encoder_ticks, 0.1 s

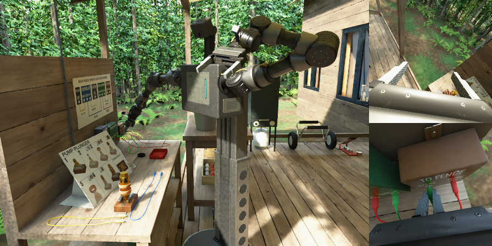R joints 51 91 -116 67 2 6 -58, 283 -856 929, 44 -31 -84, -59 -81 -1, 11. L joints 39 111 13 144 -74 1 -16, 389 473 1437, 86 11 -50, 21 -97 15, 110. Torso joints 885. Base. Camera 936 1187 1471, -50 -83 -23, -85 52 -3
2629,3088,732,2816,2070,2112,1389,11,2487,3311,2200,3686,1202,2060,1869,110,885,0,0,2048

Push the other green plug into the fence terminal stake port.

2628,3058,736,2761,2066,2138,1401,0,2466,3321,2210,3686,1214,2055,1877,110,885,0,0,2048
